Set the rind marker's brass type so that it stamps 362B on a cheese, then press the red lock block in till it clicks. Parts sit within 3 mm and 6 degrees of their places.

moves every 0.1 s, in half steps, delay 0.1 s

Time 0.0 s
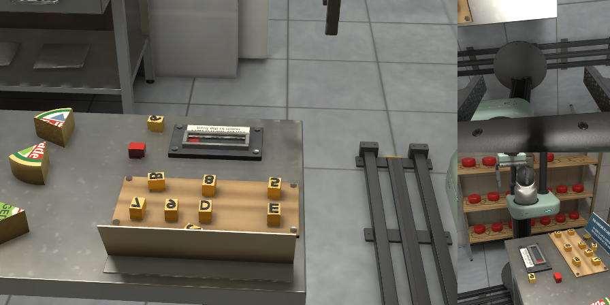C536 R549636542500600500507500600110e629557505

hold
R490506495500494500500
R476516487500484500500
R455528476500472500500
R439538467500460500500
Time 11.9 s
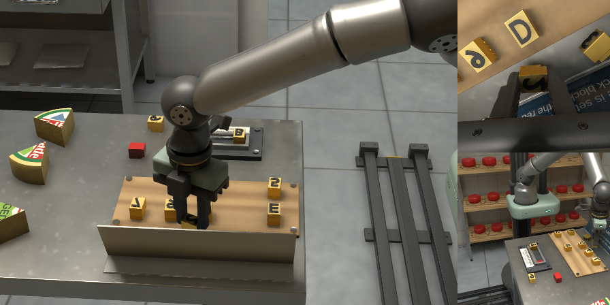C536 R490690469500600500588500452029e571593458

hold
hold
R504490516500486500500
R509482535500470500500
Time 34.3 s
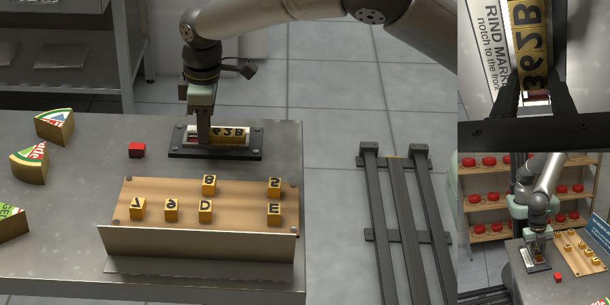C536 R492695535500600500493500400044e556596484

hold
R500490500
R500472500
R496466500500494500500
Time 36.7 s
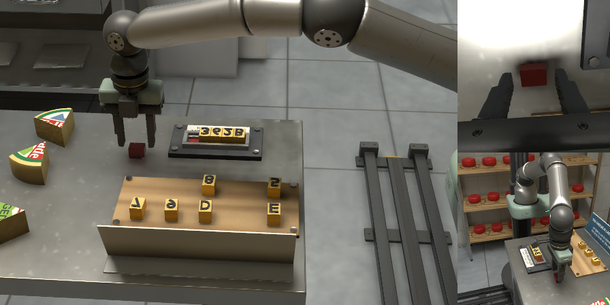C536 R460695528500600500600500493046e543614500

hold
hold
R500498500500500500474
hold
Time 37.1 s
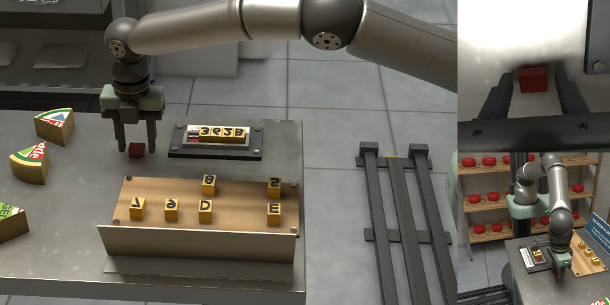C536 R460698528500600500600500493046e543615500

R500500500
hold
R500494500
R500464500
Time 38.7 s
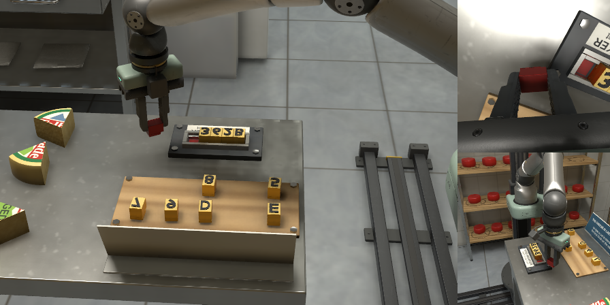C536 R470686531500600500587500550029e550601501

R550498514500412500500
R550500514502412499500
R549500512502416499500
R540500511499432498500
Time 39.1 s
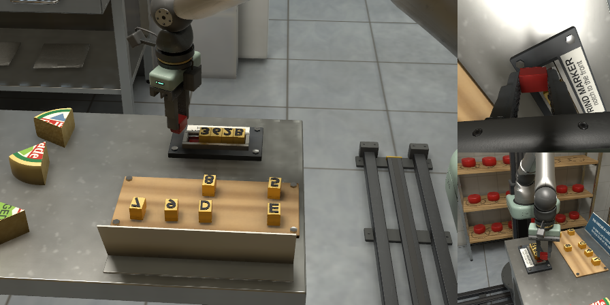C536 R481686534499600500537500593029e558591505

R529500509499452498500
R514500503500474500500
hold
hold
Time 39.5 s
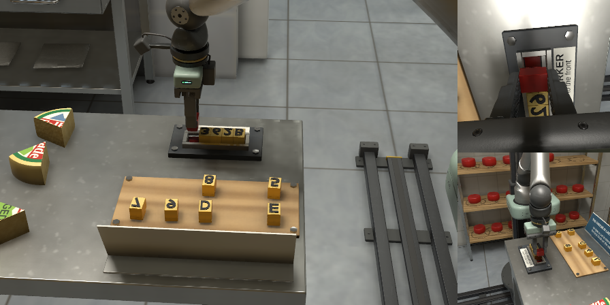C536 R487686535500600500507500600029e563586508

hold
R500518500
R501536502
R501538502
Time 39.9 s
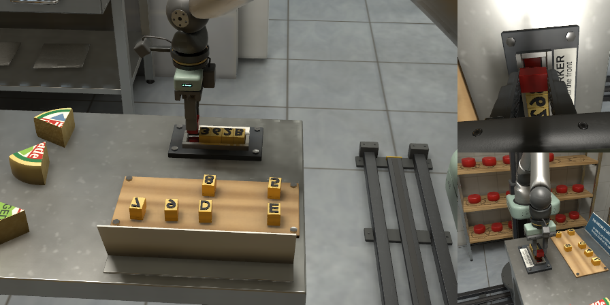C536 R487688535500600500507500600029e562586509

R502528499
R500520500
R500512500
R502506499
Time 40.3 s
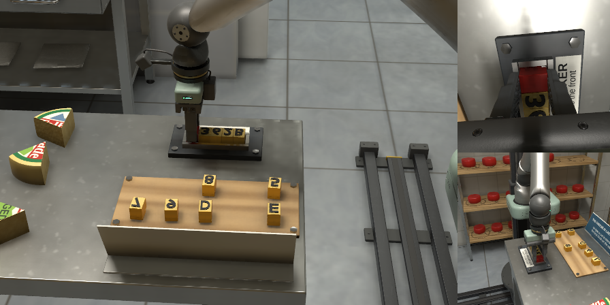C536 R487694535500600500507500600029e560589509

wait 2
R502512499
R502520499
R502530499
R502538499
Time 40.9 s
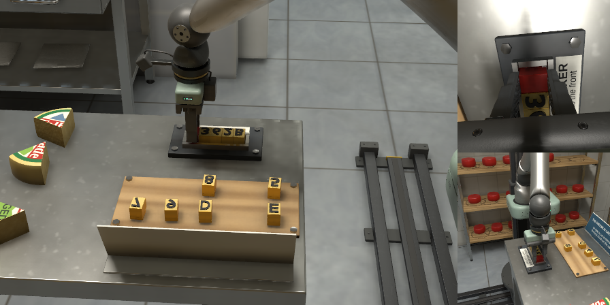C536 R487694535499600500507500600029e560589509

R502542499
R502542499
hold
R502542499
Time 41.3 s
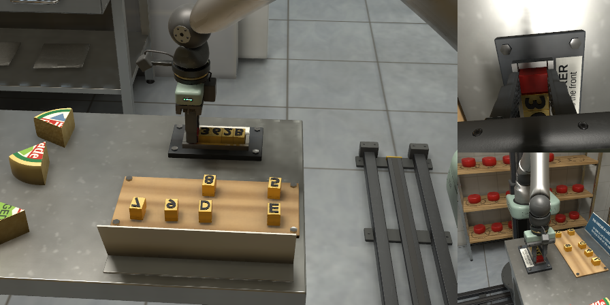C536 R487695535499600500507500600029e560589509

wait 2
R502520499
R502500499
R502496499
hold
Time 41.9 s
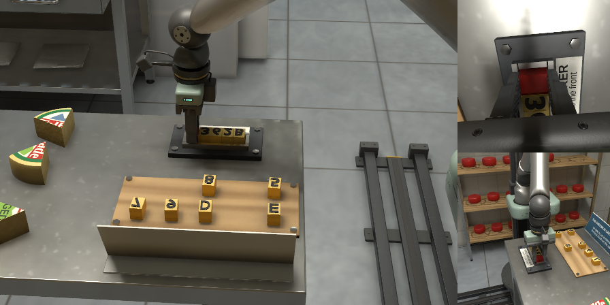C536 R487695535499600500507500600029e560589509

hold
R502496499499500498517
hold
hold
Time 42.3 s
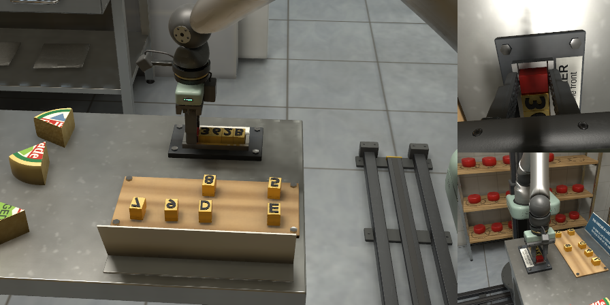C536 R487694535499600500507500600046e560589509

hold
R500490500
R500468500
R506444500
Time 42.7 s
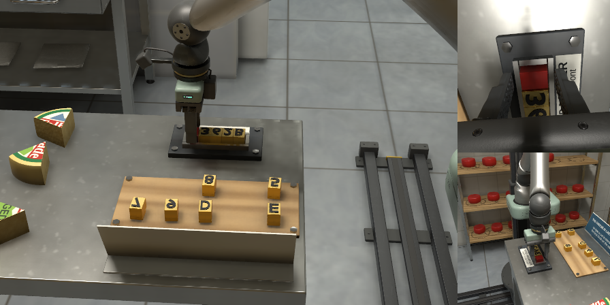C536 R487692535499600500507500600046e561588509

R519424499
R533416498
R547420495
R552436496
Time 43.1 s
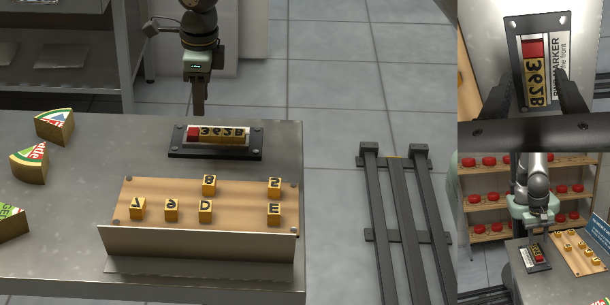C536 R492675535499600500507500600046e569580508

R548454497
R532474499
R513490500
hold
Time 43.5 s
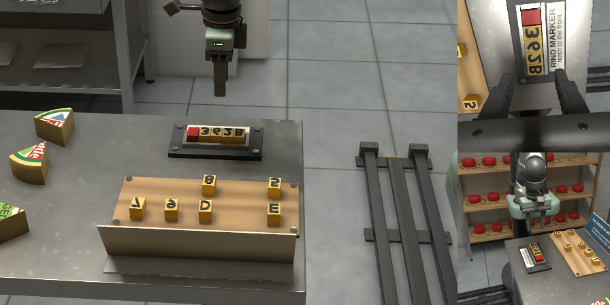C536 R501667534499600500507500600046e580572507

hold
hold
hold
hold
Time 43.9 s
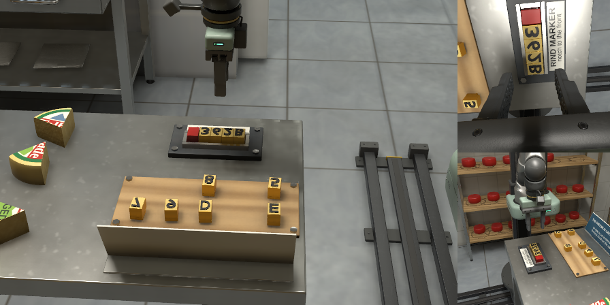C536 R501667534499600500507500600046e580572507

hold
hold
hold
hold
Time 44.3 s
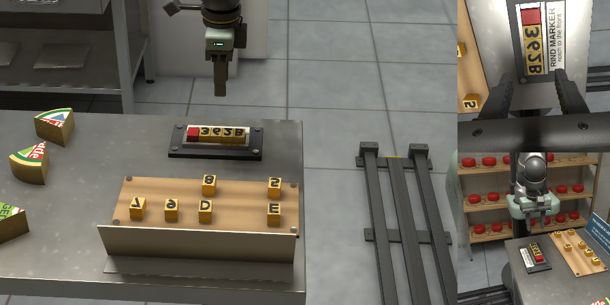C536 R501667534499600500507500600046e580572507

done
